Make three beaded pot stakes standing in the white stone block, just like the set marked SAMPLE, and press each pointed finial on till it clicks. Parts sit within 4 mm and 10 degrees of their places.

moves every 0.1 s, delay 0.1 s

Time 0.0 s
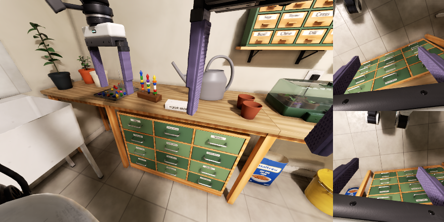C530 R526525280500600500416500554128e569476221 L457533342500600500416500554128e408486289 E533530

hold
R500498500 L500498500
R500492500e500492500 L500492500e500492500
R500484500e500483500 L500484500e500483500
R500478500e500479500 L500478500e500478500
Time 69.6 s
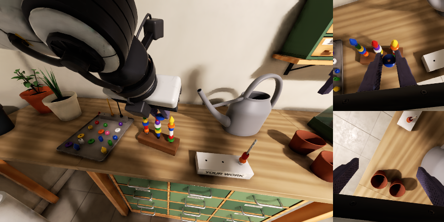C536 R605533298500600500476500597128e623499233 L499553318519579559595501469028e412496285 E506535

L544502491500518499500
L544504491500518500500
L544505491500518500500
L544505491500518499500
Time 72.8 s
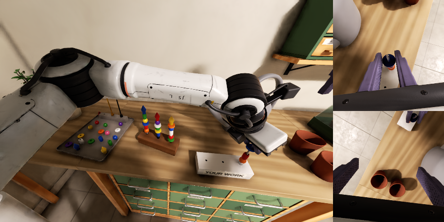C536 R605533298500600500476500597128e623499233 L572579308558579521534500406028e459519301 E506535

L500511500500500500513
hold
L500501500
hold
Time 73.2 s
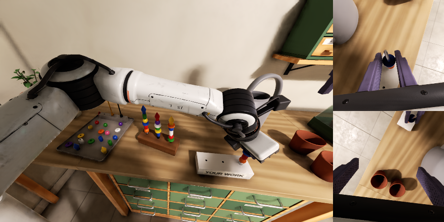C536 R605533298500600500476500597128e623499233 L572584307558579521534500406038e459521301 E506535

hold
hold
L494494498
L486487495
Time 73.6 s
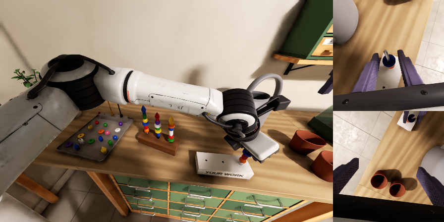C536 R605533298500600500476500597128e623499233 L572584307558579521534500406041e459521301 E506535

L478480492
L472476492
L464474497499497500500
L456473504500494500500
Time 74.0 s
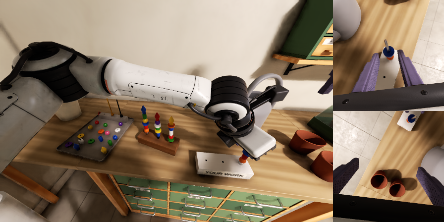C536 R605533298500600500476500597128e623499233 L563576305558579521534500406041e450516301 E506535

L450474512500491500500
L446476518500488500491e451486490
L444477520500487499500e450488486
L443479521500487499500e450493484
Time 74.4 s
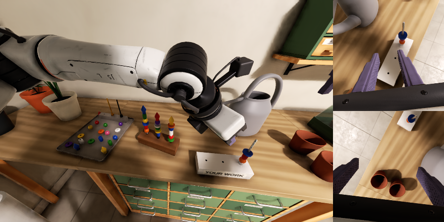C536 R605533298500600500476500597128e623499233 L542564309556578529546500411041e430510299 E506535

L442481522500487500500
L441484522500486500500
L441488522501486500500
L440492522501487500500
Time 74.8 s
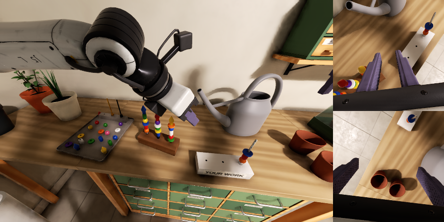C536 R605533298500600500476500597128e623499233 L516556318550576540563500422032e407509291 E506535

L439495522500487500500e458511474
L439497522500487500500e462511472
L439499522501487501500e465514472
L439500522501487500500e468518472
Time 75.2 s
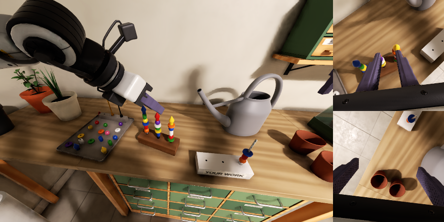C536 R605533298500600500476500597128e623499233 L490553328542575550577500436032e388514279 E506535

L438501522501486500500e472519472
L439503521501486500500e476518473
L440505521501486500500
L440509521501486500500
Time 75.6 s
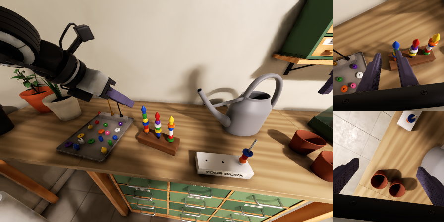C536 R605533298500600500476500597128e623499233 L463553337532574559588500453032e375523267 E506535

L440515521501486500500
L442520520501486500500
L444525519501485500500
L446528518501485501500
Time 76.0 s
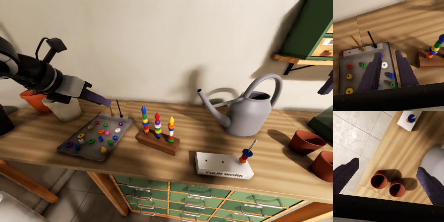C536 R605533298500600500476500597128e623499233 L436560346519573565596500472032e368532256 E506535

L447532517502486501500
L449535517502486500500
L450537516502485500500
L454538516501486500500
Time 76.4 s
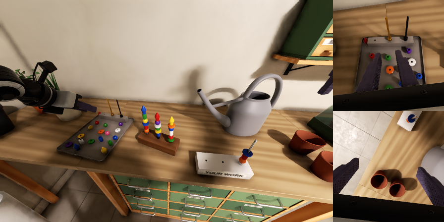C536 R605533298500600500476500597128e623499233 L412574354504572569600500494032e365538248 E506535

L465538514501489500500
L476537512501492500500
L488529509501495500500
L496520506501497500500
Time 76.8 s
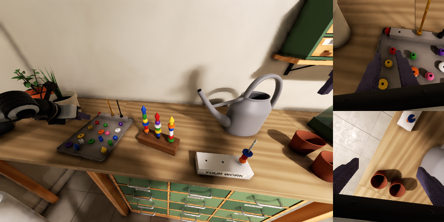C536 R605533298500600500476500597128e623499233 L396591360493571570599500511032e365541247 E506535

L500510502
hold
hold
hold
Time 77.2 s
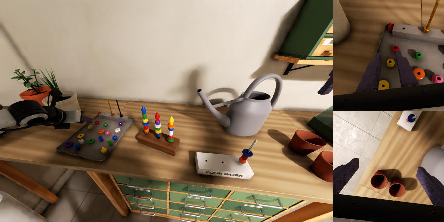C536 R605533298500600500476500597128e623499233 L395596362491570570599500513032e365541249 E506535

L500507505
L500515509
L500522507
L500524502
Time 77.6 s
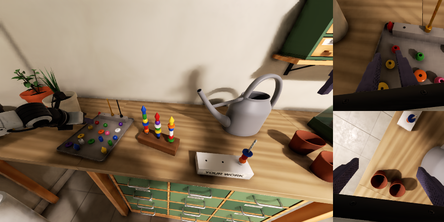C536 R605533298500600500476500597128e623499233 L395601364491571570599500513032e366542251 E506535

L500520500
L500513500
L500506500
hold
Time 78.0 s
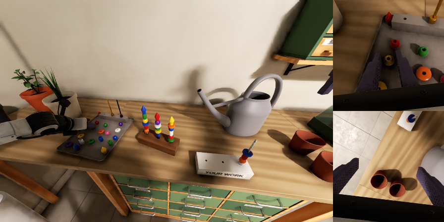C536 R605533298500600500476500597128e623499233 L395608364491571570599500513032e367543253 E506535

L500500500
L500500500500500500468
hold
hold
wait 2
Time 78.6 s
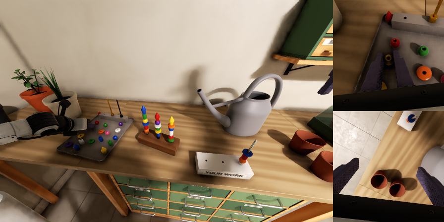C536 R605533298500600500476500597128e623499233 L395609364491571570599500513021e367543253 E506535

hold
L500498500
L500490500
L500481500
L500472497
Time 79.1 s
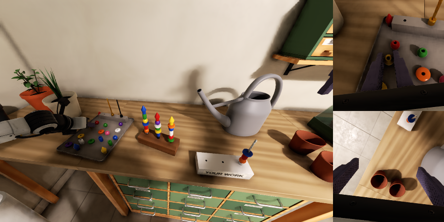C536 R605533298500600500476500597128e623499233 L395605364491570570599500513021e366543252 E506535

L501467495
L501470496
L501479497
L500490498
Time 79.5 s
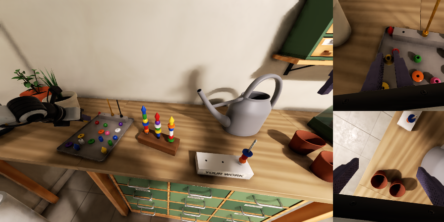C536 R605533298500600500476500597128e623499233 L395593363491570570599500513021e366541250 E506535

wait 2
L500500500
L501499500
L507494498500501500500
L515487495500503500500
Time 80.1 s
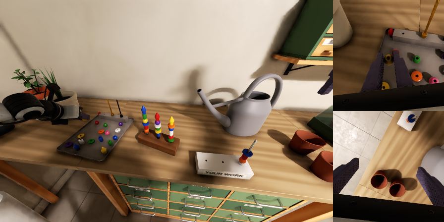C536 R605533298500600500476500597128e623499233 L396591362491571570599500513021e365541249 E506535

L526478491500506500500
L535471488499508500500
L542466486499510500500
L547464485500511500500
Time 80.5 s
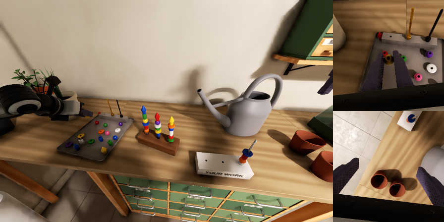C536 R605533298500600500476500597128e623499233 L406582359496571571600500505021e366540250 E506535

L550464484500512500500e506487513
L552467482500512500500
L554470481500512500500
L556474481499512500500
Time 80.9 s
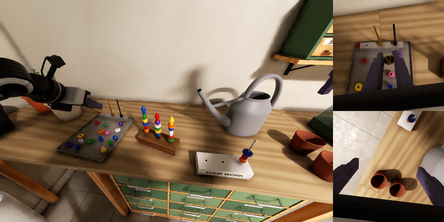C536 R605533298500600500476500597128e623499233 L428566351508570571599500488021e368535255 E506535

L558478481499512500500
L559482480500512499500e516482525
L560486479500512499500e519479525
L560489479500512500500
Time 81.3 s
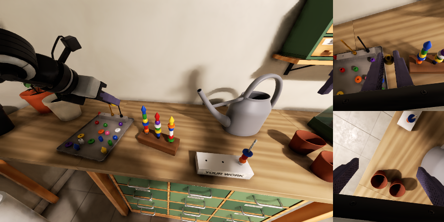C536 R605533298500600500476500597128e623499233 L453556343521571568595500470021e374528266 E506535

L561494478500512500500
L561497478500512499500
L561499478500512499500e533483527
L561501478500512499500e536482525
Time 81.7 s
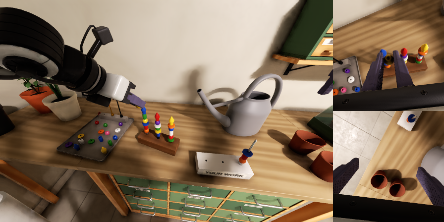C536 R605533298500600500476500597128e623499233 L480553333532571563589501454021e386520279 E506535

L561502478500511499500
L560504478500511500500
L560505478500512500500
L561506478500512499500e546493518
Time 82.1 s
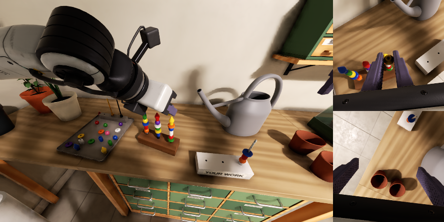C536 R605533298500600500476500597128e623499233 L507554323542571556580501440021e404512291 E506535

L560507478500511499500e548494515
L560508478500511499500e549498513
L560509478500512499500e549501510
L558510478500512499500
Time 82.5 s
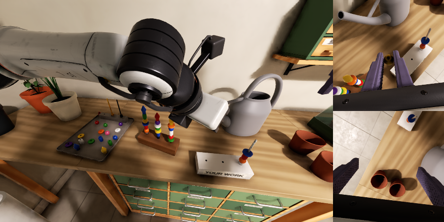C536 R605533298500600500476500597128e623499233 L534557313551571548568500427021e427510298 E506535

L552510480500510499500
L544509484501509499500
L532507489501507499500
L520504493500504499500
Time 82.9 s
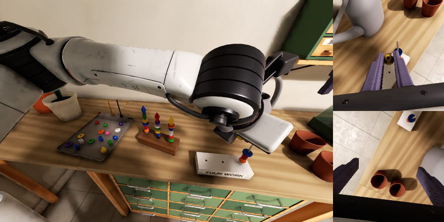C536 R605533298500600500476500597128e623499233 L558561304558571539556500417021e446512300 E506535

L509502497
hold
hold
hold
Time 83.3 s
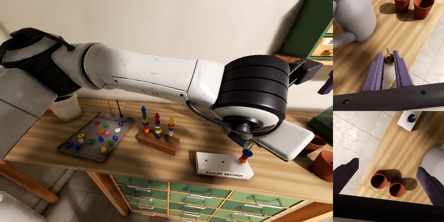C536 R605533298500600500476500597128e623499233 L563563302560571537553500415021e451513300 E506535

hold
L509501506
L517501512
L520501513
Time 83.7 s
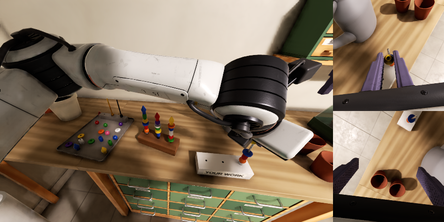C536 R606533298500600500476500597128e623499233 L565563303560571537553500415021e452514300 E506535

L517501511
L510503506
L503505502
L500507501
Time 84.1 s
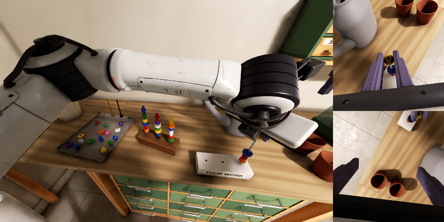C536 R605533298500600500476500597128e623499233 L571564308560571537553500415021e458516300 E506535

L500509500
L500514500e501503501
L500520499e502504501
L500525499e502510503
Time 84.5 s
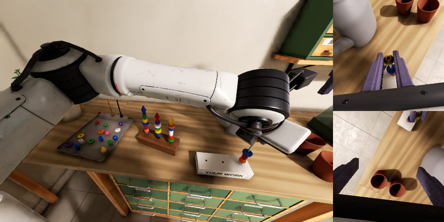C536 R605533298500600500476500597128e623499233 L572568308560571537553500415021e458517300 E506535

L500528500
L500523500
L500514499500500500513
L500506499
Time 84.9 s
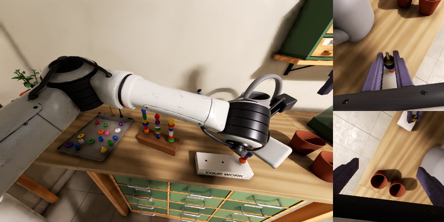C536 R605533298500600500476500597128e623499233 L572579308560571537553500415021e459522301 E506535

hold
hold
L500500501
hold
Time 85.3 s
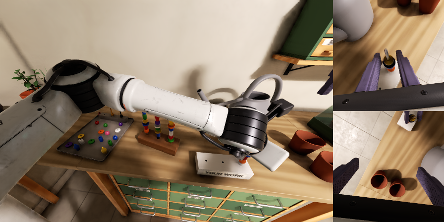C536 R605533298500600500476500597128e623499233 L572581308560571537553500415034e459523302 E506535

hold
hold
hold
hold
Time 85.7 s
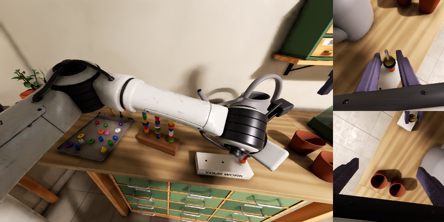C536 R605533298500600500476500597128e623499233 L572581308560571537553500415034e459523302 E506535

hold
hold
L494494496
L487487492
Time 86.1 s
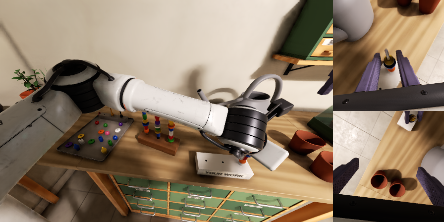C536 R605533298500600500476500597128e623499233 L572581308560571537553500415034e459523302 E506535

L480480488
L474476486
L465473491500499501500
L457472499499498501500e460480496
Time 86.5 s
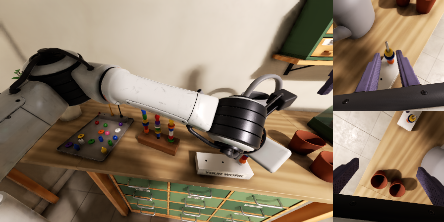C536 R605533298500600500476500597128e623499233 L563573303560570537553500415034e452518302 E506535

L450473507499496502500
L446474513499495502494
L443478516499495502500
L441481517499495502500
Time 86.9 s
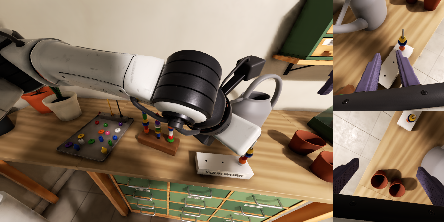C536 R605533298500600500476500597128e623499233 L542561305557571540557500418034e431511300 E506535

L440485517499495502500e443502482
L440490517498495502500e444506478
L439495517498495502500
L438499517499495502500
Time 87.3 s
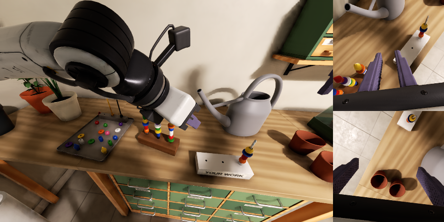C536 R605533298500600500476500597128e623499233 L516554313553573543563500422028e406513292 E506535

L438502518499494502500
L438505518499494502500
L439510517498495502500e460521463
L441516516498495502500e464522461
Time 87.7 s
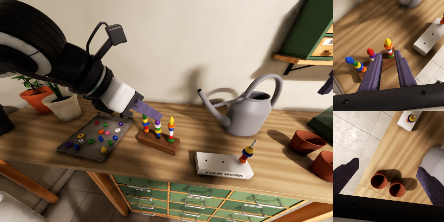C536 R605533298500600500476500597128e623499233 L489554320548574546569500428028e384522279 E506535

L444523516499494502500e470524462
L446531515499494502500e476525463
L450537514499494502500e480520463
L454541513499494501500e485518466
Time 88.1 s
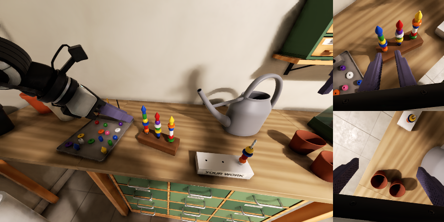C536 R605533298500600500476500597128e623499233 L464564327543576548575500433028e370533261 E506535

L458545512499494501500
L461547511499495501500
L466543509499495501500
L471537507499496502500
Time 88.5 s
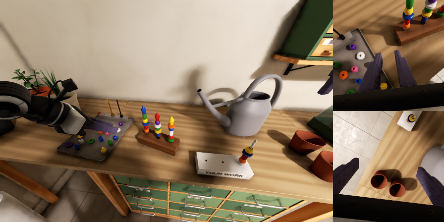C536 R605533298500600500476500597128e623499233 L445584332538578550580500440028e365540247 E506535

L478526506499497501500
L486516504
L493508502500499501500
L498502500500499501500
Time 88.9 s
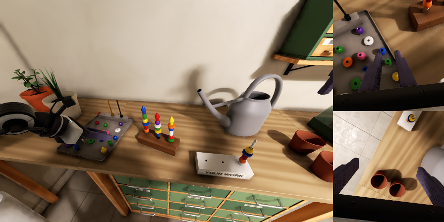C536 R605533298500600500476500597128e623499233 L435596335536579551582499443028e364542242 E506535

hold
L501500500
L501501501
L502506504
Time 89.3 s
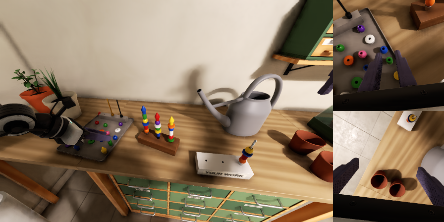C536 R605533298500600500476500597128e623499233 L434597335534579551583500444028e364542242 E506535

L503511506
L503517504
L501520502
L500516500
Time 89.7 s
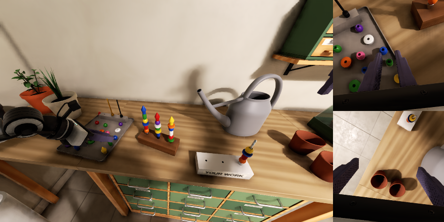C536 R605533298500600500476500597128e623499233 L436601337534579551583500444028e364542245 E506535

L500510500
L500505500
hold
hold
